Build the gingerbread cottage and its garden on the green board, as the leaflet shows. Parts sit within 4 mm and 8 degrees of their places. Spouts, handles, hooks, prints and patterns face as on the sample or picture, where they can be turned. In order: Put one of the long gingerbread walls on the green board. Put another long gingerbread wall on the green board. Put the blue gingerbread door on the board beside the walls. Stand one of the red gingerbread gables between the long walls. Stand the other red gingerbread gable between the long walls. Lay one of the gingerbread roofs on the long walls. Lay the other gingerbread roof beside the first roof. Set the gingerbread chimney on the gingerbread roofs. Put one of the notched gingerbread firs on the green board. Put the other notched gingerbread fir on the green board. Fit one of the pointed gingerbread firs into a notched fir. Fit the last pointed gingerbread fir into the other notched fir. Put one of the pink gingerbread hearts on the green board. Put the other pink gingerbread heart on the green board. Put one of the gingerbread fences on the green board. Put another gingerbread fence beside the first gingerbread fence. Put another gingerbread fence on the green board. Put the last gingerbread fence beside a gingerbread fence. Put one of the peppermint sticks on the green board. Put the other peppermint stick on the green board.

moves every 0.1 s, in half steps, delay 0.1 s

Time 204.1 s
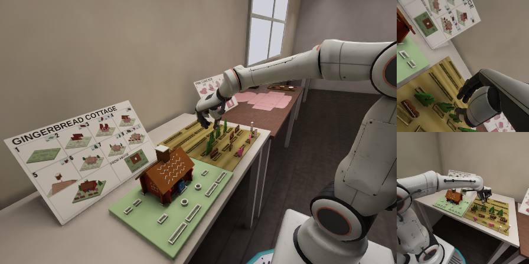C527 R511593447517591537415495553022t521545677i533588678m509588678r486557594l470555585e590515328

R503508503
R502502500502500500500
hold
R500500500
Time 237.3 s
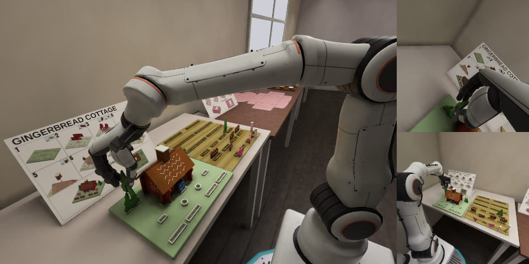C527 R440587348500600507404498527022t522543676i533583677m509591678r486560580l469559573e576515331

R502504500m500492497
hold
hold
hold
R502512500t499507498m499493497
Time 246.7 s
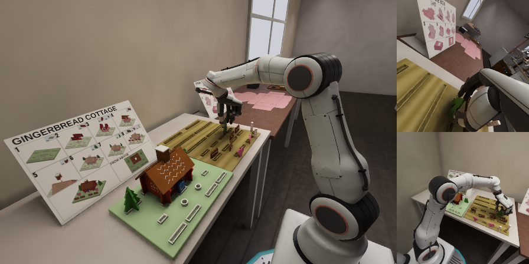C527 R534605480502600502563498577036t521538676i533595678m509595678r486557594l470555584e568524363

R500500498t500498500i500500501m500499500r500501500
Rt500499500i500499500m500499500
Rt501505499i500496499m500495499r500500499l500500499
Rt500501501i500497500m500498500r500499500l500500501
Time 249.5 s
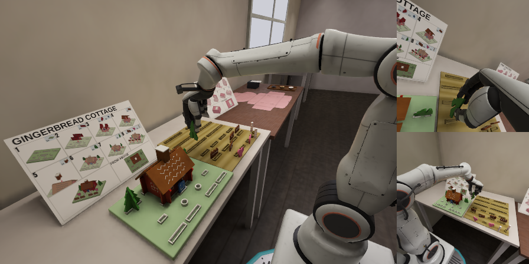C527 R488581420499600504451496587024t521542677i533590679m509585677r486560582l469558574e591515328

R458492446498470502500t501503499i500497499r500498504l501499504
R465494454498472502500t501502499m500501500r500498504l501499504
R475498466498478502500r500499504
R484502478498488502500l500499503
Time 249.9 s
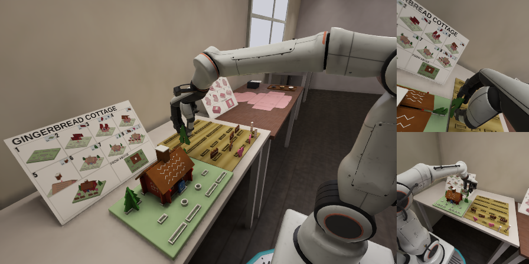C527 R480580409499600503434497575026t522541677i534590678m509586677r486558588l470557579e592515327

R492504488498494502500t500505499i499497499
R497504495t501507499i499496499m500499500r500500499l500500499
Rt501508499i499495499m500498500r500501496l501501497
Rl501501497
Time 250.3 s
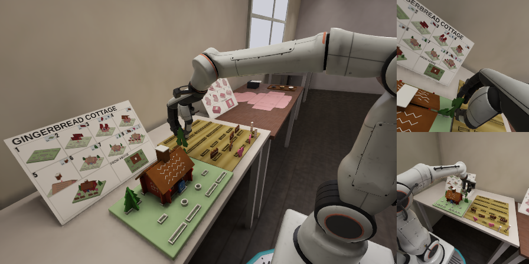C527 R479581407498600503432497573024t521543677i534591679m509585677r486558587l470556579e592515328

Rt501505499r499501496l501501497
R500500500500498502500t501503499i500495499m500501500l500501497
Rt501502499i500496499r500500499l500500499
R502498500500500500500m500502500r500500502l500499501
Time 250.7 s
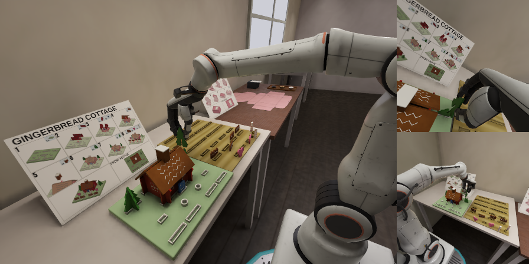C527 R478581408497600502431497573024t521542677i534590679m509585677r486559584l469558576e592515327

Rt501502500r500499503l501499503
Ri499497499r500499504l501499503
Rl501500503
Rr500500503
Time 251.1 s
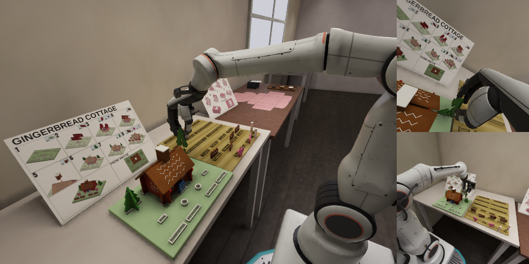C527 R479581408498600502432497573026t521541677i534590678m509586677r486558588l470556580e592515327

Ri500498499l500500502
R502500500t501502499r500500502
hold
Rl501500501
Rt501506499i499496499m500499500l501500500
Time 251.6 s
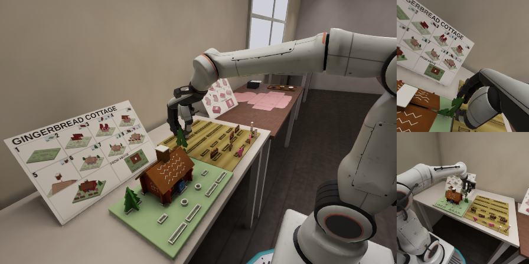C527 R479581408498600502432497573026t522541677i534590678m509586677r486558590l469556582e592515327

Rt501510498i499495499m500497499r500501497l501501497
Rt501512498i499494499r500500496
Rt501510498i499493498r500500496l501501497
Rt502506498i499493498r499501496l500501497
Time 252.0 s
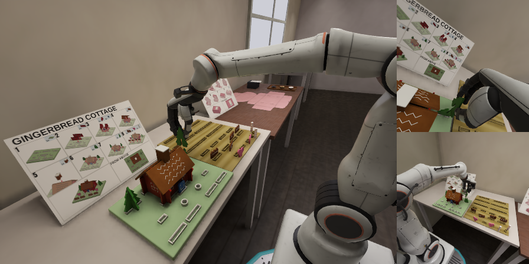C527 R479581408498600502432497573022t521544676i534592679m509583676r486558587l470557579e592515327

Rt502503499i499494498m500501500r499501496l500501497
Rt502502500i499495499m500502501l500501497
Rr500501499l500500499
Rt501505499
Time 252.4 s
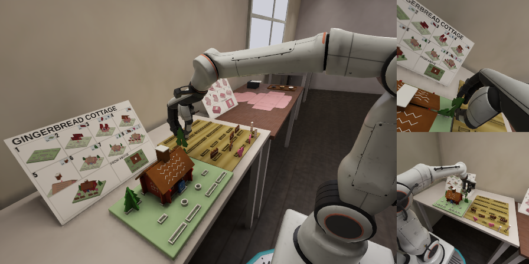C527 R479581408498600502432497573024t521542677i534590678m509585677r486559583l469558575e592515327

R503502503498502502500t501504499r500500501l501499501
R505512503497506503500t501503499i499496499m500501500r500499502l501499502
R507518504497508505500t501502499i499497499r500499503l501499503
R508520502497506505500r500499504l501499503
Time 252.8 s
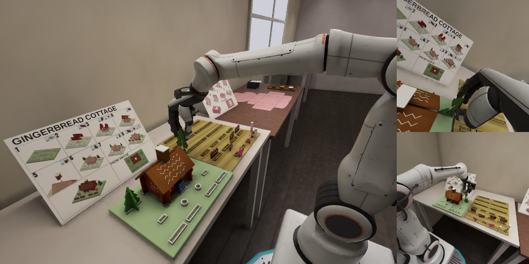C527 R479584408496600500434497575025t521542677i534590678m509586677r486558585l470557577e592515327

R506518501497504503500l501499503
R502520500t501507499i499495499m500498500r500500501l500500501
R502516500t501511498i499493498m500497499r500501497l500501497
R502510500m500497499r500501496
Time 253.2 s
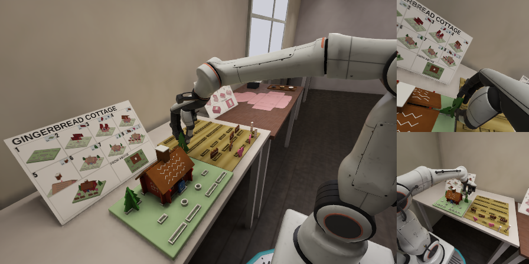C527 R480587408494600499436497577024t521542676i534591678m509585677r486558588l469556580e592515327

R502504500t502508498i499493498r500501496l501501497
Rt502505499i499494499m500501500r500501496l501501497
Rt502503500i499495499m500502501
Rt502502500r499501500l501500500
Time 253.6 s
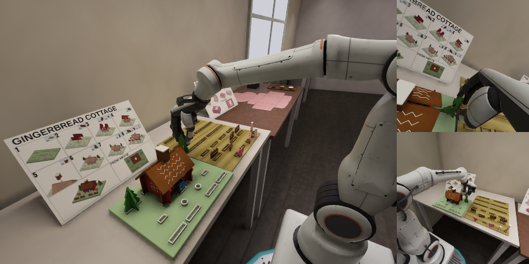C527 R480589408494600499436497576023t521543677i534591679m509584677r486559582l470558575e592515327

Ri500496499m500502501r499500503l500499502
Rt501502499r500499504l500499504
Rr500499504l501499504
R500506500i499497499r500499504l501499503
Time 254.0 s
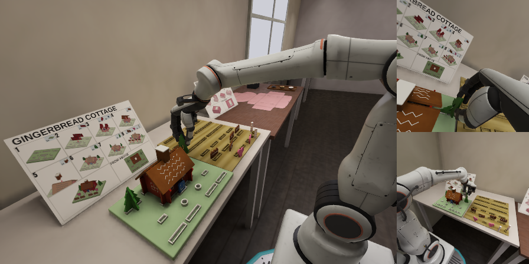C527 R480589408494600499436497576025t522541677i534590679m509586678r486559586l469557578e592515327

R502520500497498503500t500502500r500499503l501499503
R502532500495498503500t500504499i499496499
R502538500t501507499m500499500r500500499l500501499
R502540500498500502500r500501497l500501497
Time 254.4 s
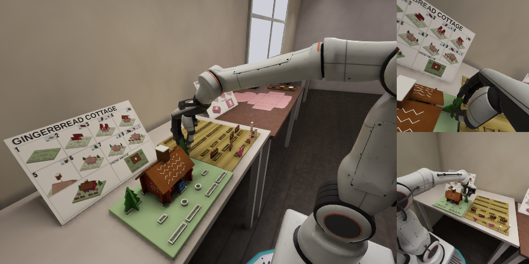C527 R479595408493600497435498576025t521542677i534590678m509586678r486558589l470556581e591515328

R502538498t501505499r500501496
R502530500t501503499l501500498
R502524500m500501500r500500499
R502516500t501502500i500496499r500500501l501500501
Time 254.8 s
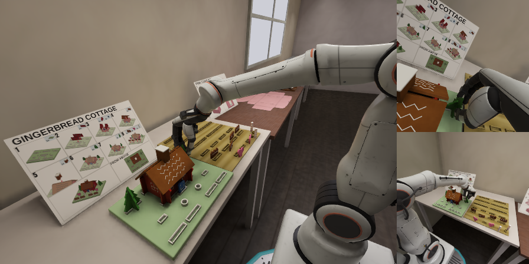C527 R480601408493600496435498576024t521542677i534591679m509585678r486559585l470557578e590515328

Ri500497499r500500503l500500502
R502502498
Rr500499502l500499502
R500502500r500499502
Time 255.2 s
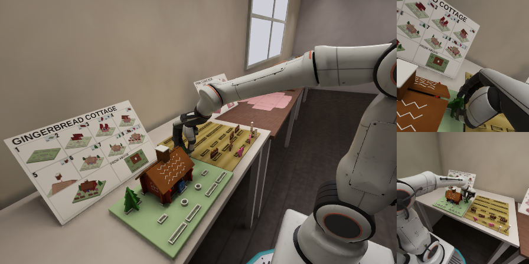C527 R480603408492600496435498576025t521542677i534591678m509586678r486558588l469556580e590514329

Rl501500502
Rt501502499m500501500r500500502
Rl501500501
hold
Rt500501500i500499500
R502500498t500500501i500501500m500499500r500500499
R502498498t500499500m500501500
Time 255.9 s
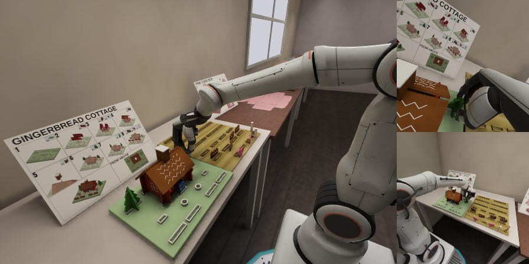C527 R479603408492600496435498576026t521541676i534590678m509587678r486558591l470556582e590515329

Rt500498500i500502500m500502500
Rt500497500i500502500m500503500
Rt500497500i500503500m500503500
Rt500494500i500506500m500510500r500500502l500500501
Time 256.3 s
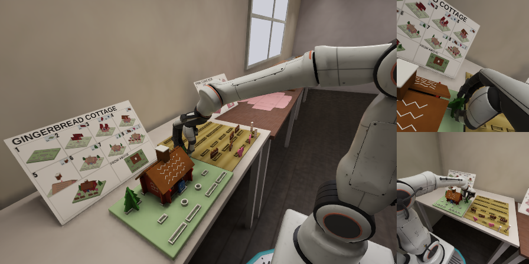C527 R480603408492600496435498576031t521539677i534593678m509589678r486558590l470556582e590515329

Rt500496500r500500503l500500502
hold
hold
Ri499500500r499500501l500500501
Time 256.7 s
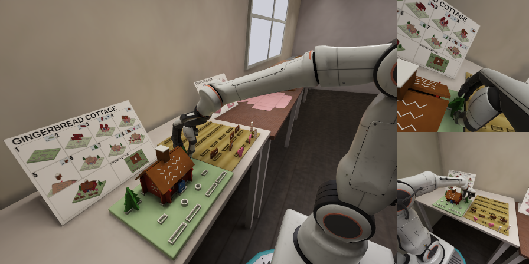C527 R480603408492600496435498576043t521535677i534599678m509598678r486557593l470556584e590515329

R502488500
R502470500
R502450500t500506500i500494500m500495501
R500434500m500490501
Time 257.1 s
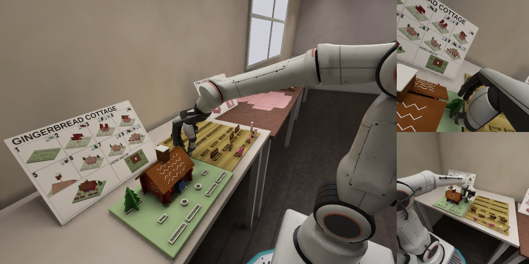C527 R480599408492600497435498576043t521534677i533598678m509598678r486557593l469556585e591515328

R500420500t500506500i500494500m500495500
R500406500t500505500i500494500m500495500
R500400502t500501499i500499499m500498499
R500402502t501504499i500497499m500495499r500500499l501500499
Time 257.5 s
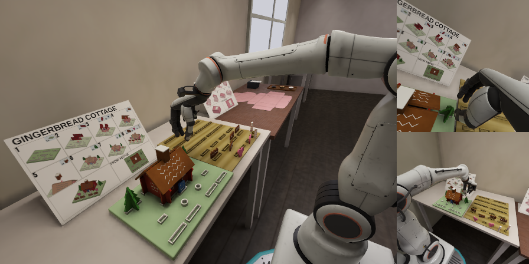C527 R480578408492600497435497576026t521542677i533590678m509589678r486557593l469556585e593515327

R500418500t500502500m500499500r500500501l501500500
R502440500t500502500i500499500m500499500r501500500
R502468500t500505499i500498500m500498499r500500498l500500498
R500486500t501509498i499496499m500496498r500500496l501500496
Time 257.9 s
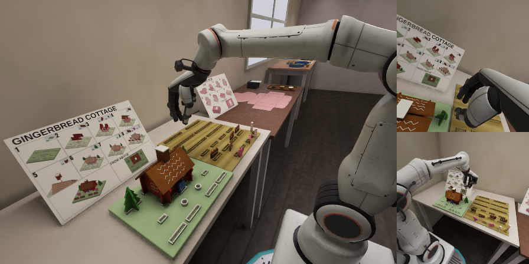C527 R480564408492600497435497576021t522546676i533588678m509587678r486557593l470556584e592515327

Rr500500496
Rt499496501i500501501m500503501r500500503l500500502
Rt499493502r500500503l500500503
Rr500500503 B497502500
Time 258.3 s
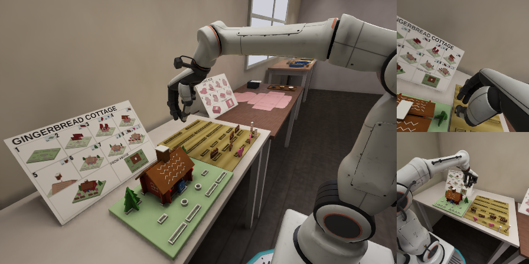C527 R479564408492600496435498576019t521547676i533587678m509587677r486557593l470556584e592515327

Rl500500501 B486506500
B472513500
B460519501
B453523501
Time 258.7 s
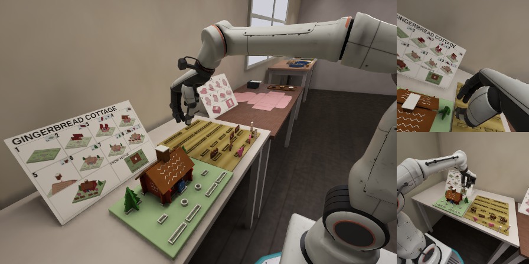C527 R485564398493600496435498576022t521545677i533588678m509588678r486557593l469556584e598515317

B450524501
B453522501
B461518501
B471514500
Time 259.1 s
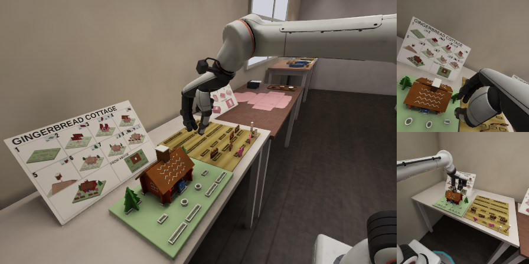C527 R496564380492600497435498576022t521545677i533588678m509588678r486557593l469556584e607515302

B486507500
hold
hold
hold
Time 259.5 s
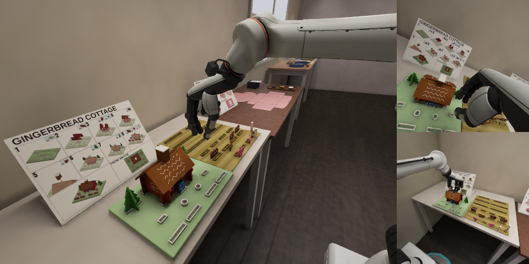C527 R498564375492600497435498576022t521545677i533588678m509588678r486557593l469556584e611515294

hold
hold
hold
R512496511502500498500
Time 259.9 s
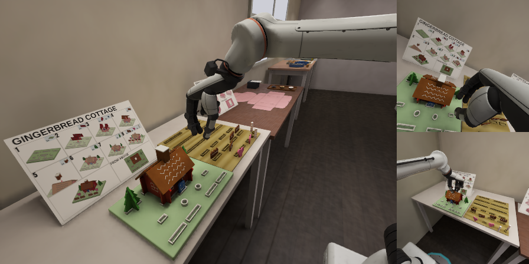C527 R498564375492600496435498576022t521545677i533588678m509588678r486557593l469556584e611515295

R524498522505500495500
R537512537510498492500
R549528547513498488500
R558542555514498485500
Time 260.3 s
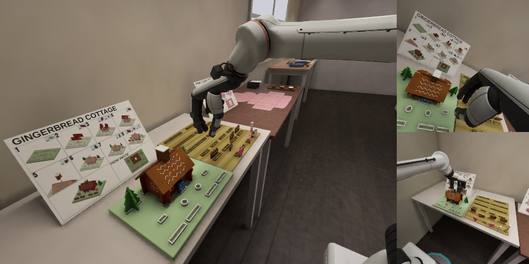C527 R506567383498600503434497575022t521545677i533588678m509588678r486557593l469556584e612515294

R559548558516498485500
R561552560517498485500
R561552558517498485500
R559554558516498485500
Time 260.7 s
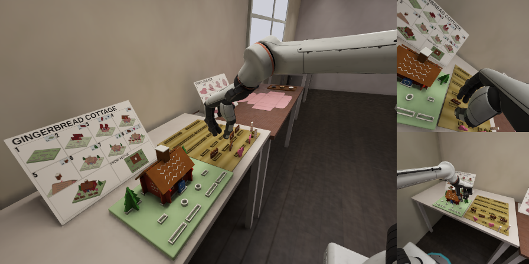C527 R520578396509599514432496573022t521545677i533588678m509588678r486557593l469556584e612515292

R559558558516498485500
R558558555517498485500
R558558555517498485500
R551554550515498487500
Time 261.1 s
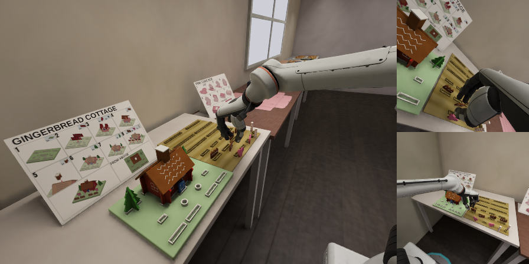C527 R533590410519595525430495572022t521545677i533588678m509588678r486557593l469556584e611515293

R542550542513498488500
R531540529510498492500
R521528517507498495500
R509514508
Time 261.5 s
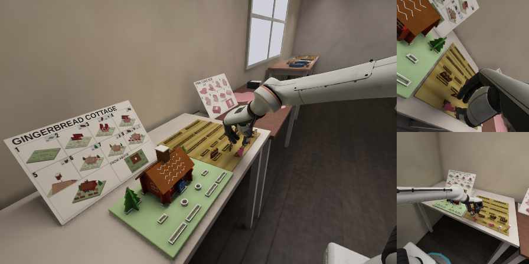C527 R539599417524592531429495570022t521545677i533588678m509588678r486557593l469556584e609515295

R503508503
hold
hold
hold
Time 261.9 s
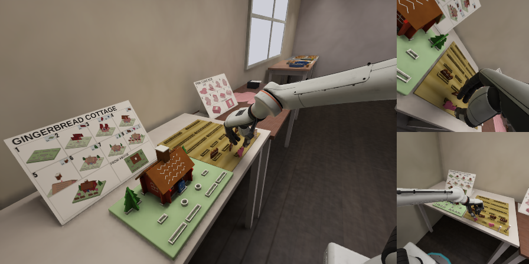C527 R540600417525591533429494570022t521545677i533588678m509588678r486557593l469556584e609515295

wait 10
R500512498500502498500
R500526498
R500540498
R500542498
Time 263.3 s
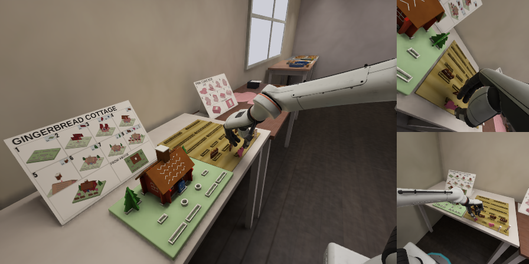C527 R540603417526591533430495571022t521545677i533588678m509588678r486557593l469556584e608515296

R500534498
R502522498t500504500i500497500m500498500
R502510498t500506500i500494500m500496500
R500504500500502500500m500495500
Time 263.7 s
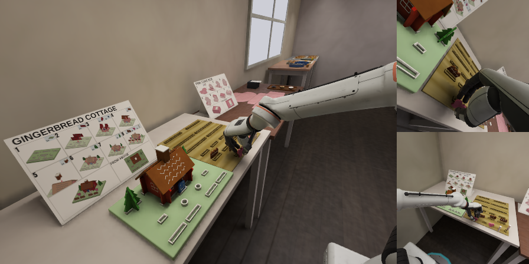C527 R540611417526591532430495571018t521547677i533586678m509587678r486557593l469556584e607515298

R500502500t500505500i500494500m500495500
Rt500505500i500494500m500495500
Rt500505500i500494500m500495500
Rt500505500i500494500m500495500
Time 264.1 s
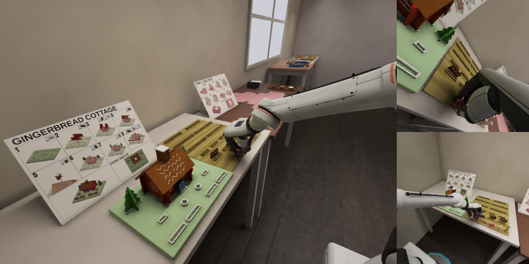C527 R540612417526591532430495571005t521553677i533578679m509581678r486557593l469556584e607515299

Rt500502499i500498499m500499500
Rt500506498i499497498m500499499r500500499l501500499
R500498498t501510497i499496498m500498498r500500496l501501496
R500482498t501511496i499495498m500496497
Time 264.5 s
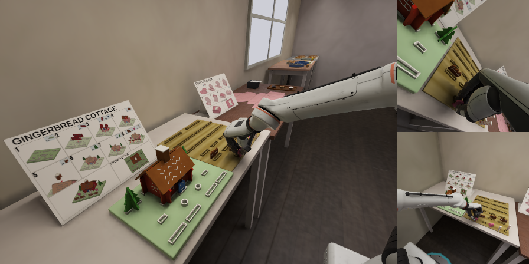C527 R540611417526591532430495571003t521554677i534577678m509579678r486557593l470556584e607515299

R497466495r500500496l501501496
R480460479500498500500t501510497i499493498m499495498r500500496l501501497
R460462457500496500500r500500496l501501497
R444470439500494500500r500501496l500501497
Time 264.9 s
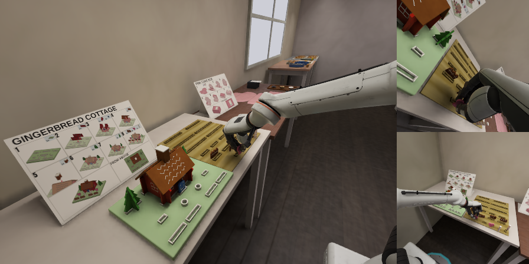C527 R537605414526591533429495571002t521555676i534576678m509579677r486557587l470557579e609515295

R434476428500494500500r500501496l500500497
R429480421500494500500i498495498r499501496l500501497
R427482421498494500500
R429484423498494500500r499501497l500501497
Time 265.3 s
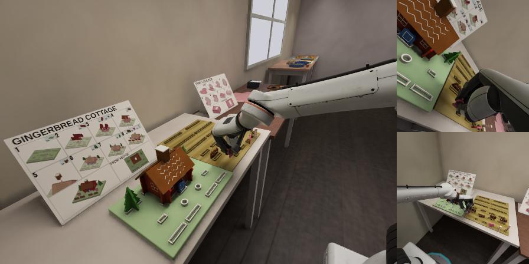C527 R523600398524591535426494567002t521555677i534576678m508579678r486558582l470558575e612515294

R427486423498494500500
R427488423498494502500t502511497i499494498r500502498
R427488423498494502500
R429486423498494500500
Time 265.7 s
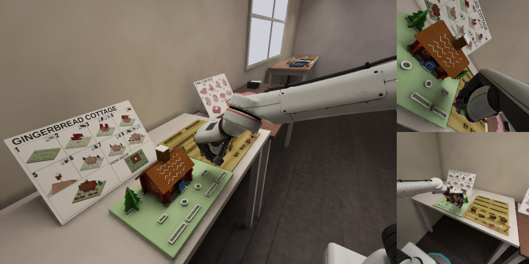C527 R507597381523591536424494564002t521555677i534576678m508579678r486559580l469559572e610515296

R429486421498494500500
R427488421498494502500
R429488423500494502500
R427486423500494500500
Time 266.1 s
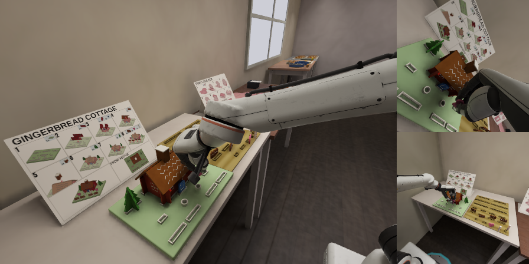C527 R491594364521591536421494561002t521555677i534577679m508579678r486560579l469559572e603515298

R429486423498492500500
R429492423498492502500
R432500426498494502500
R441522434498496500500
